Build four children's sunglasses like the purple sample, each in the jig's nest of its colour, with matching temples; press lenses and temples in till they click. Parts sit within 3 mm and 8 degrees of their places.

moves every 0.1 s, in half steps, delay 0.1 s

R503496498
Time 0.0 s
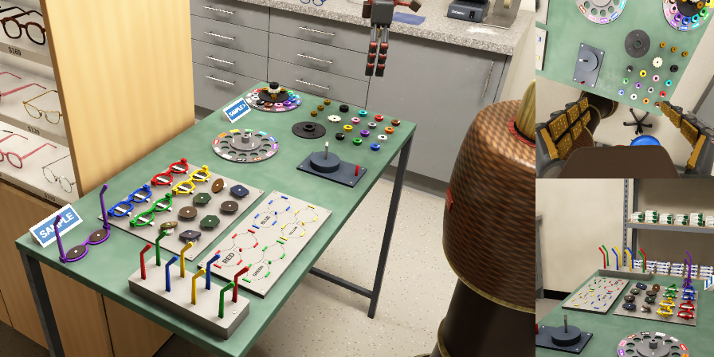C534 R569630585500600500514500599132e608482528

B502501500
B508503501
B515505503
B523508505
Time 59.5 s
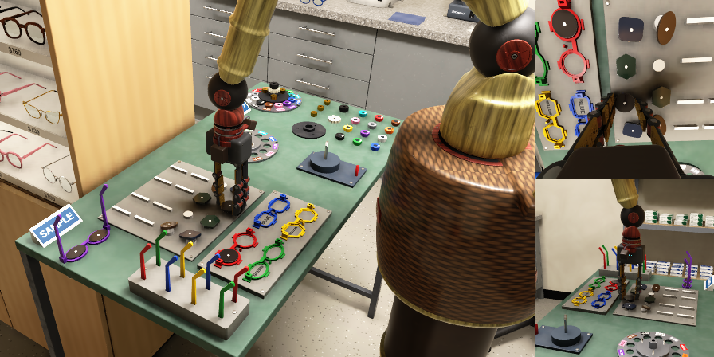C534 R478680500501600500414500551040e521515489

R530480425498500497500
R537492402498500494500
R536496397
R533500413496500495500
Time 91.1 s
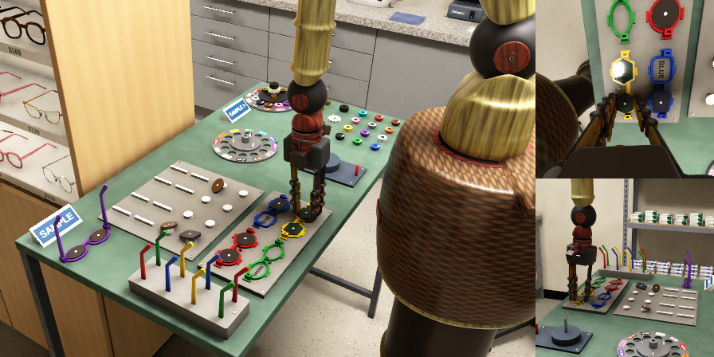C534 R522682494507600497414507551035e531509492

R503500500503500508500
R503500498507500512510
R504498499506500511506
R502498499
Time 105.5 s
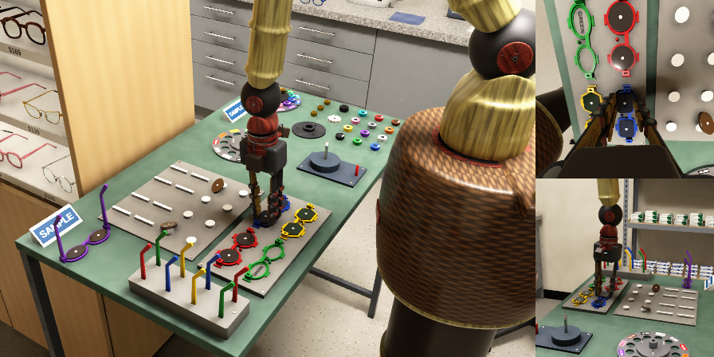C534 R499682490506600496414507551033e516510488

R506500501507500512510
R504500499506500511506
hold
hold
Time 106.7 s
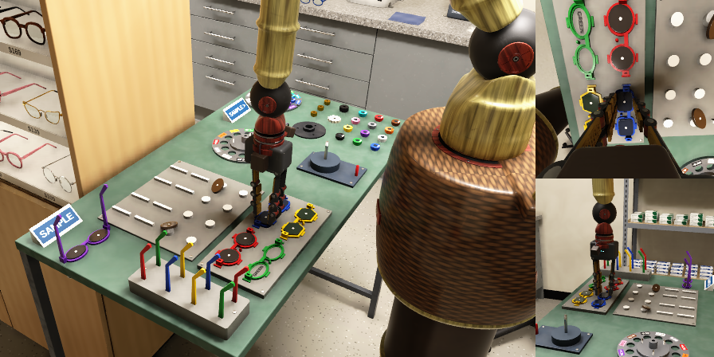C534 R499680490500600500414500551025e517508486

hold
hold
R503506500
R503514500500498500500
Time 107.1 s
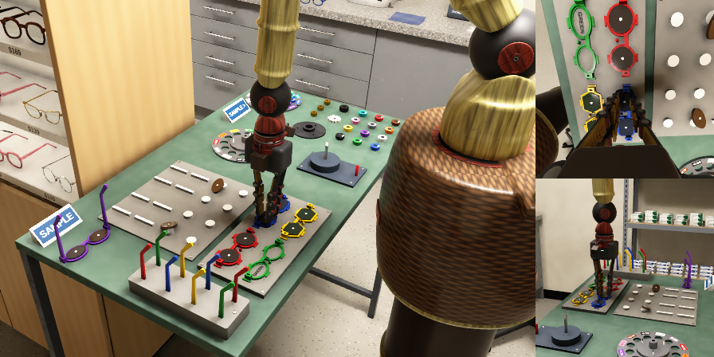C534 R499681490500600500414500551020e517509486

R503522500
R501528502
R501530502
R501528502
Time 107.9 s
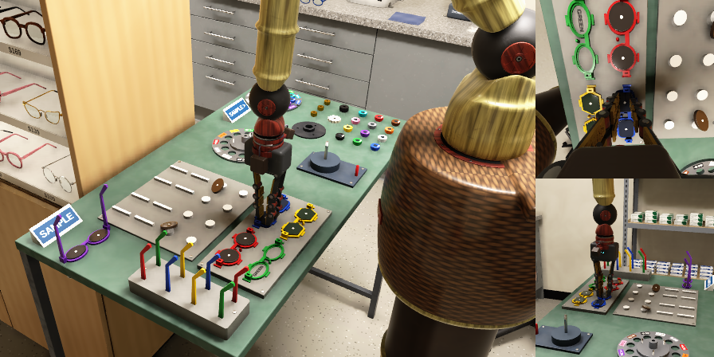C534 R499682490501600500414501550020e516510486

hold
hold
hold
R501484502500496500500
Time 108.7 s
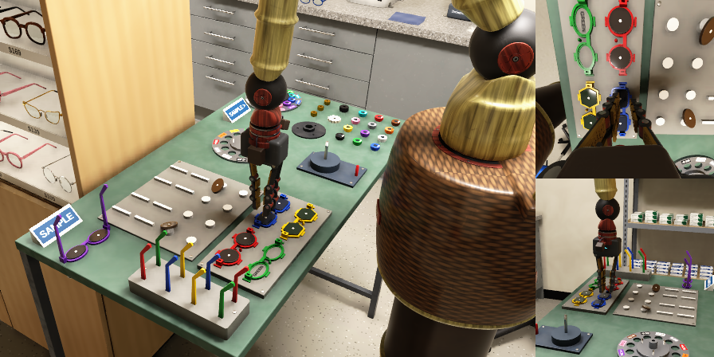C534 R495676494501600500410501543020e519506488

R431492565505486483500
R428498567508486481500
R431498568509488480500
R433496566512488480500
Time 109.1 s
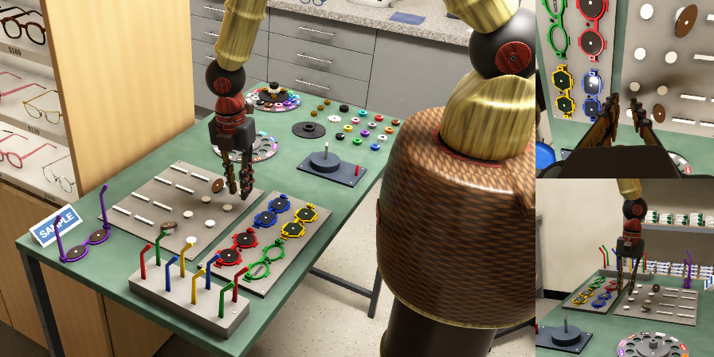C534 R480676508514599505407512535029e514512493

R436496564512486480500
R447502552511486481500
R460506540511488481500
R477510523510490487500
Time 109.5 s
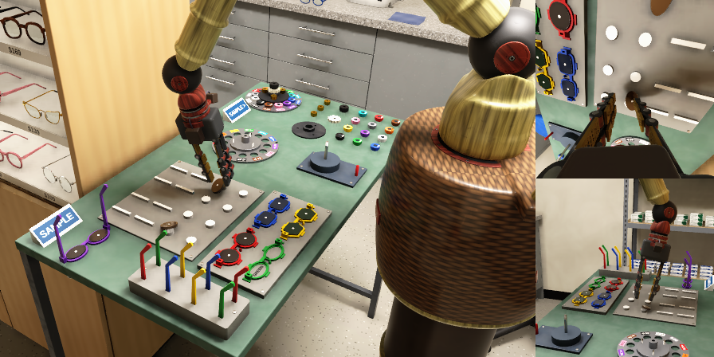C534 R468676519528595513407523527036e506523495

R489510512508492491500
hold
hold
hold
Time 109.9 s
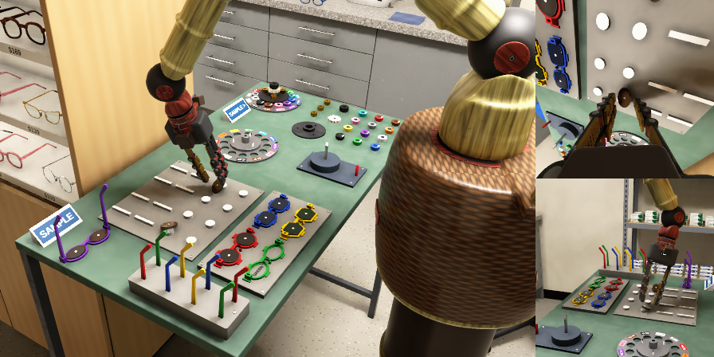C534 R467678521531593518407527525036e504527494

hold
hold
hold
hold
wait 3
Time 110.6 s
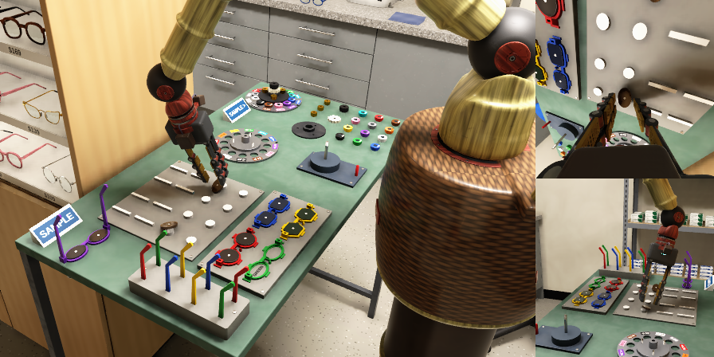C534 R467678521531593518407526525036e504527494

hold
R506508501501502502500
R508518504501504502500
R511520504
R508512504
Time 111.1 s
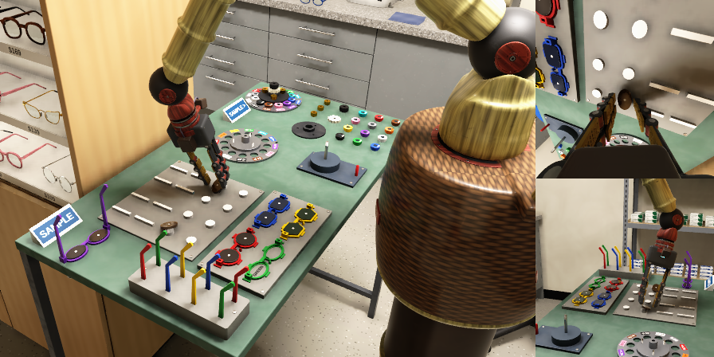C534 R468681521531593517407526527036e503529495

R506506501
R506504501
R503500500
hold
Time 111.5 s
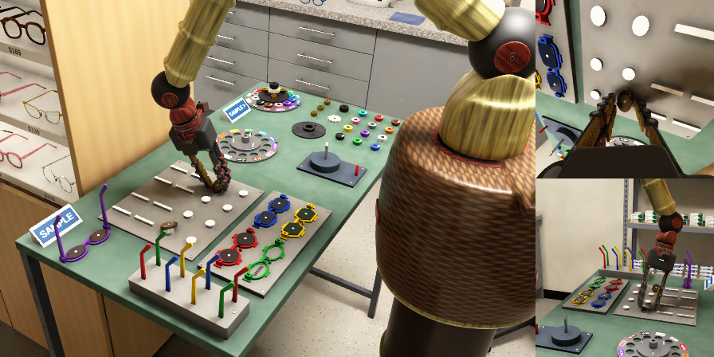C534 R468683521531593518407526527036e503530495

R500496500500500500490
hold
R503498500
hold
hold
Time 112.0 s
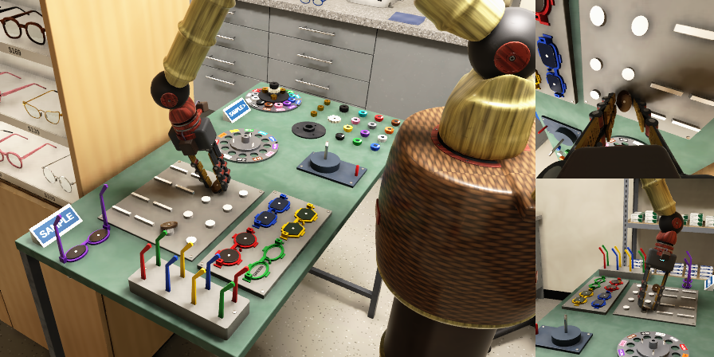C534 R468683521531593518407526527033e503530495

hold
hold
R502496499500500500495
hold
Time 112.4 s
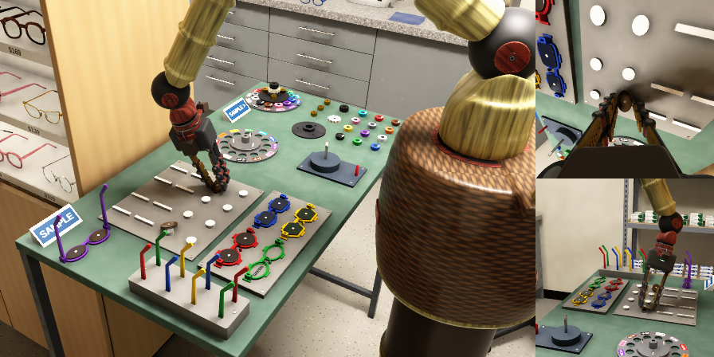C534 R468683521531593517407526527030e503530495

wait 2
R503480500500502500500
R506464495500506503500
R519462472497508505500
R538474445493510511500
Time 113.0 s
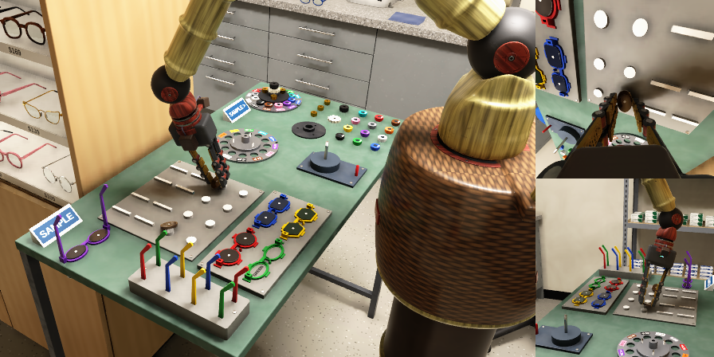C534 R469678519530594516408524530030e505525494

R550486422490510513500
R554492414490510516500
R556496410490510516500
R556498412488510514500
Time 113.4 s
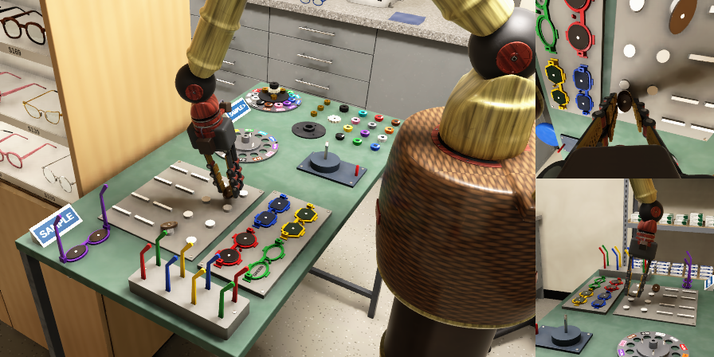C534 R480676502520598508408516535030e511514488

R556498412488510514500
R556498412490508516500
R556496412490508516500
R557496411490510516500
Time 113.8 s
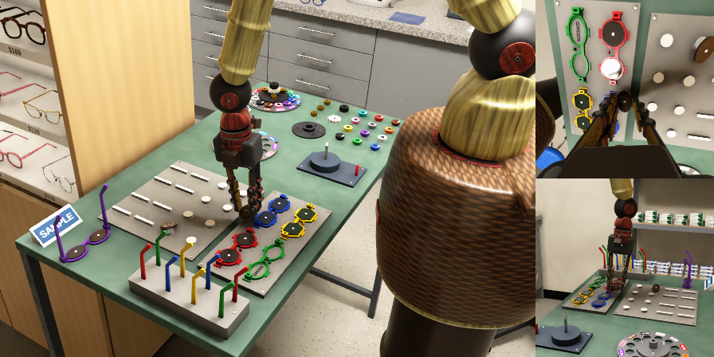C534 R491676484509600501409508540030e516508479

R557498414493510511500
R556500417495510504500
R546502430497512500500
R535504447499512498500
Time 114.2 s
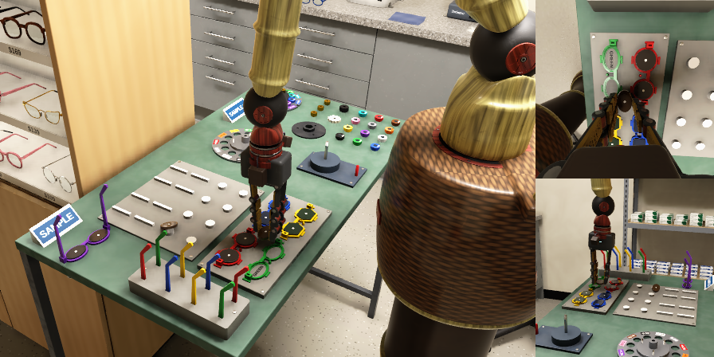C534 R502677467504600498412504547030e519505468

R520508471499508498500
R511510488
R504506499498502501500
hold
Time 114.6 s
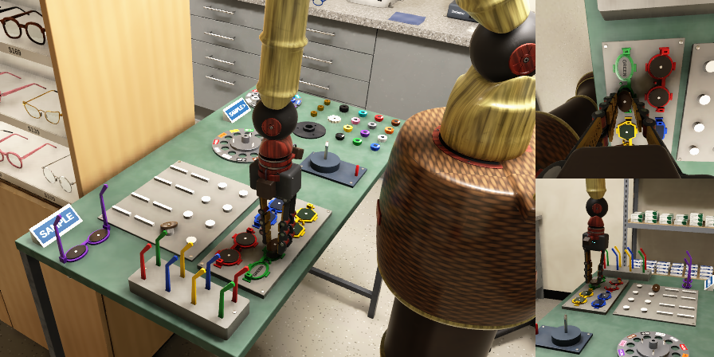C534 R504679463504600498414505550030e519507465

R503498500
hold
hold
hold
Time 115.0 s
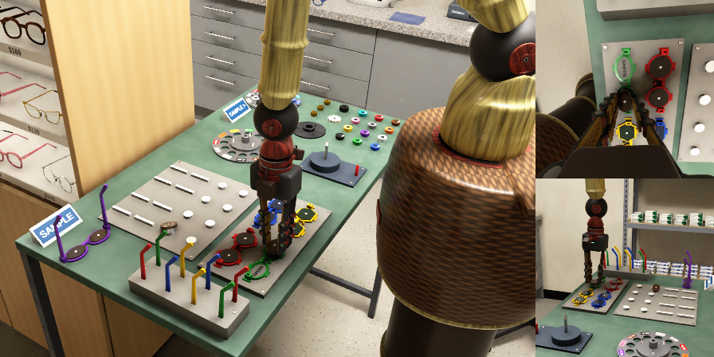C534 R504679462504600498414505551030e519507465

hold
hold
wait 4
R503506500
R503512500
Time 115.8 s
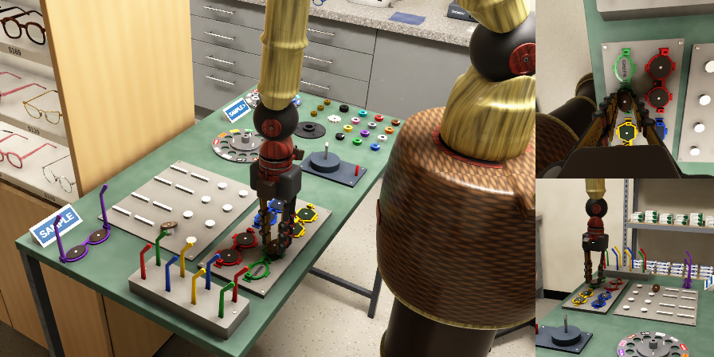C534 R504680462504600498414505551030e519507465

R503512500
R501508502
hold
R501500504
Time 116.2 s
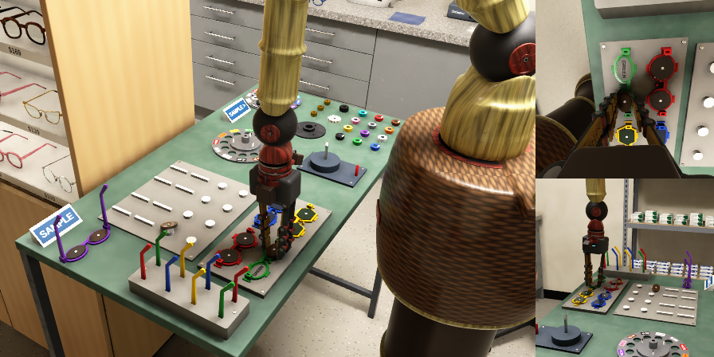C534 R504682462504600498414505551030e518510465

R502498503503500508500
R503500500508500514510
R506502498507500512506
hold
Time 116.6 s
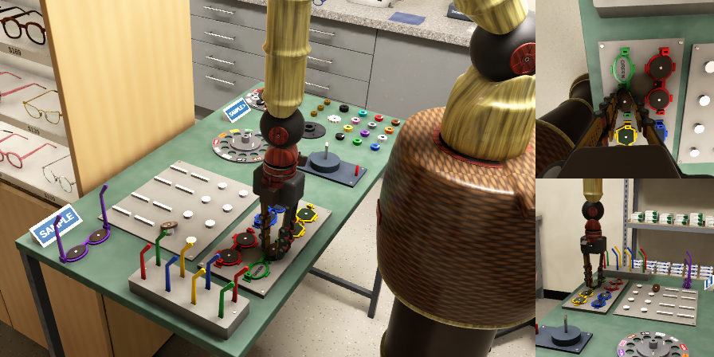C534 R504682462498600501414497551030e515509462

hold
hold
hold
hold
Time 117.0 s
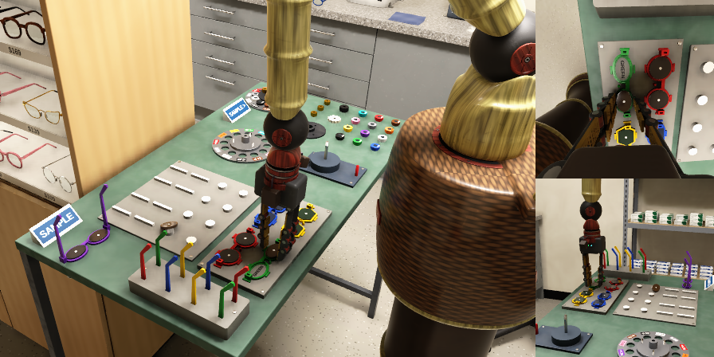C534 R504682462497600502414497551036e515509462

R502492499498500497500
R500486497496500495481
R499486498496500495500
R503494500
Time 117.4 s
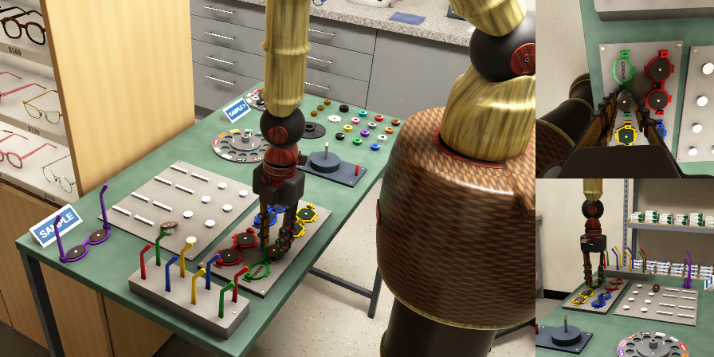C534 R504680462500600500414500551026e516507462

hold
hold
hold
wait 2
R504500502
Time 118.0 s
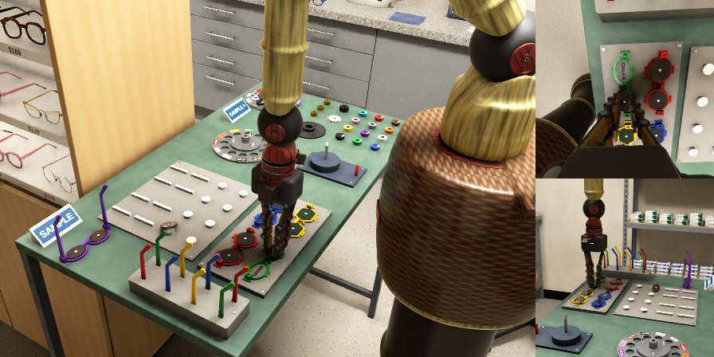C534 R503680461500600500414500551017e516507462

R505500503
hold
hold
hold
R503506500
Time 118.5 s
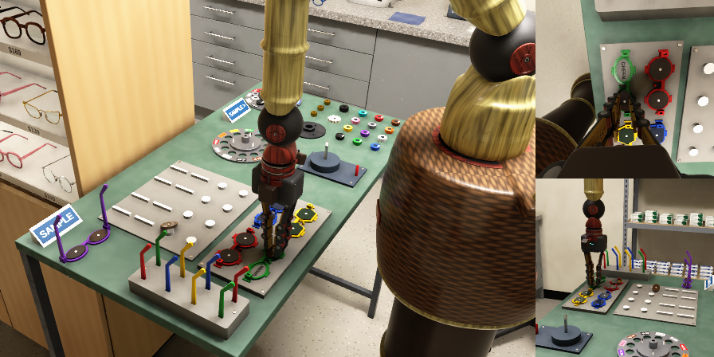C534 R504680462500600500414500551017e516508463

R504514502500502500500
R504524502
R507530502
R506532501
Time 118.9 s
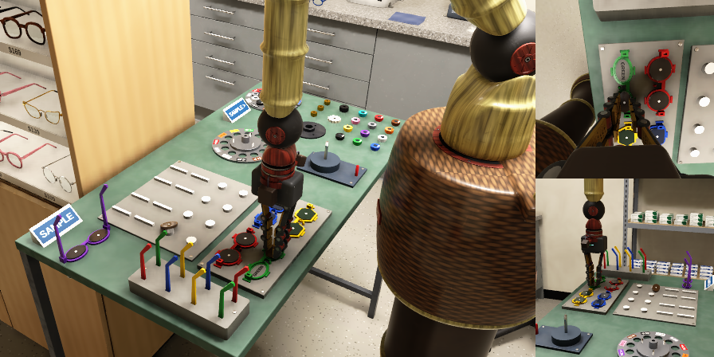C534 R504682462500600500414500551017e516509462

R504530502
R504518502
R506506501
R506504501
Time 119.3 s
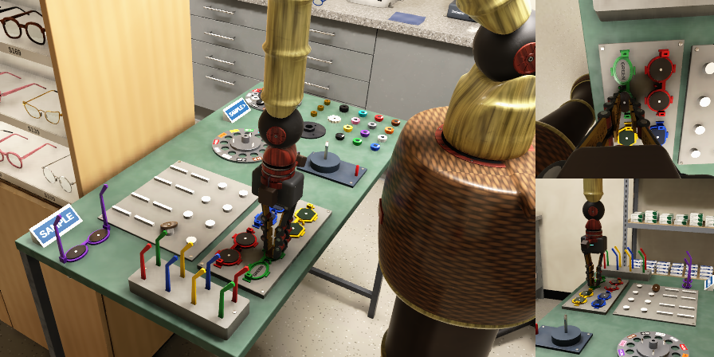C534 R504682462500600500414500551017e516509463

hold
hold
hold
R502486503
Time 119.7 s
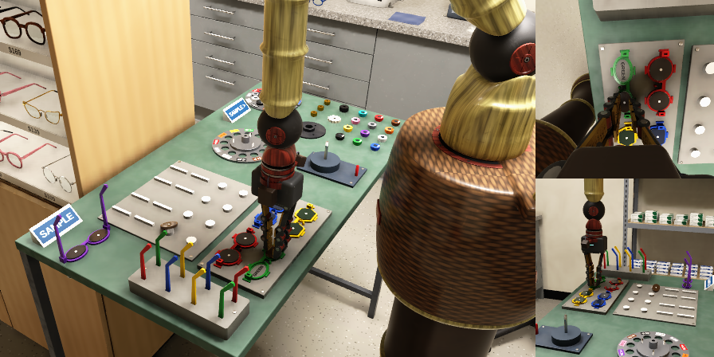C534 R504682462500600500414500551017e516509462

R498470504
R476466511
R461476521500502500500
R446484528500502500521
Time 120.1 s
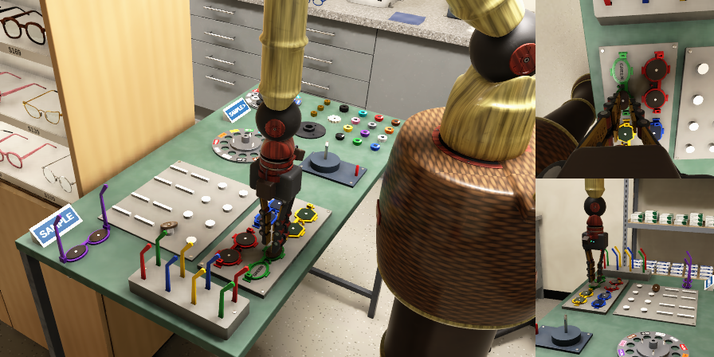C534 R500677463500600499414500551017e516504465

R426490533
R410494538497502500500
R401496543490502500500
R398498542483500501500
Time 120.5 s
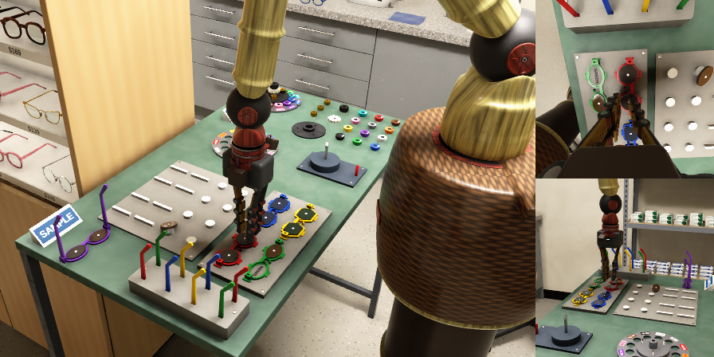C534 R484676470501600498415502553018e513507472

R398498542478500502500
R400496541477500500500
R401496540478500502500
R403498539477500503500
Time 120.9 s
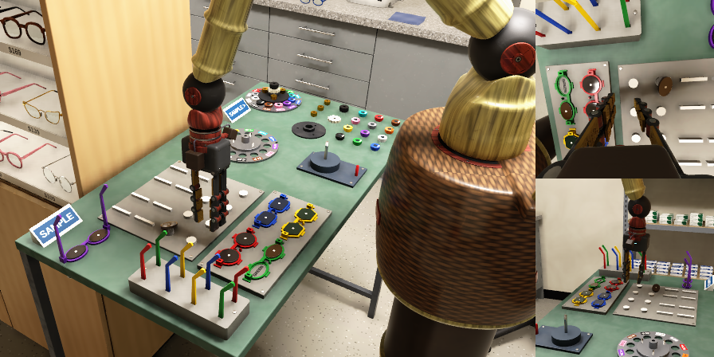C534 R462675478501599483415510552038e508515484

R421502532477500503500
R440504524478500502500
R466508515483502501500
R483510508488502502500
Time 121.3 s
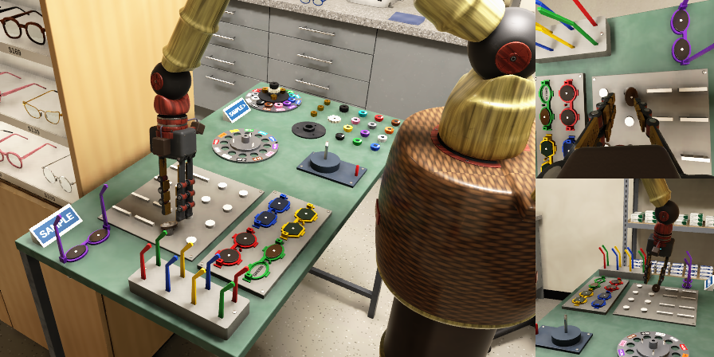C534 R447676484501595468415518549038e504525493

R497508502
hold
hold
hold
